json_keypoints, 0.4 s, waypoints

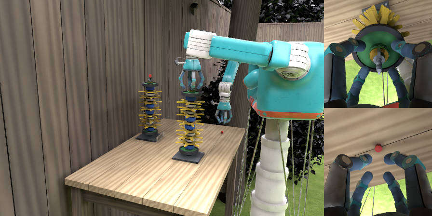R 223 -405 82, 0 0 -100, -98 -21 0, 29, tips 0 -21 123, 21 0 123, 0 21 123, -21 0 123. L 403 15 355, 0 0 -100, 26 -96 0, 51, tips 0 35 123, 33 0 123, 0 -29 123, -34 0 123. Base. Camera 316 1302 543, 17 -96 -22, -98 -17 1
{"right": {"points": [222.8, -405.6, 201.8, 246.5, -400.2, 81.8, 198.9, -410.3, 81.8], "thumb": [0.0, -20.9, 123.3], "index": [21.3, 0.0, 123.3], "middle": [0.0, 21.2, 122.8], "ring": [-21.3, 0.0, 123.3]}, "left": {"points": [402.9, 14.3, 474.6, 412.1, -19.4, 354.5, 393.5, 48.7, 354.7], "thumb": [0.0, 34.8, 123.2], "index": [33.0, 0.0, 123.3], "middle": [0.0, -29.2, 123.5], "ring": [-34.2, 0.0, 123.4]}, "base": [0.0, 0.0, 0.000]}

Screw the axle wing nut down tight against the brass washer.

{"right": {"points": [223.2, -405.8, 202.6, 246.9, -400.4, 82.6, 199.4, -410.5, 82.6], "thumb": [0.0, -21.0, 123.3], "index": [20.9, 0.0, 123.6], "middle": [0.0, 21.5, 123.8], "ring": [-21.1, 0.0, 123.5]}, "left": {"points": [402.6, 15.1, 470.3, 409.7, -10.9, 350.3, 395.3, 41.9, 350.4], "thumb": [0.0, 26.8, 123.1], "index": [25.3, 0.0, 123.3], "middle": [0.0, -19.9, 123.5], "ring": [-24.8, 0.0, 123.4]}, "base": [0.2, 0.0, 0.000]}
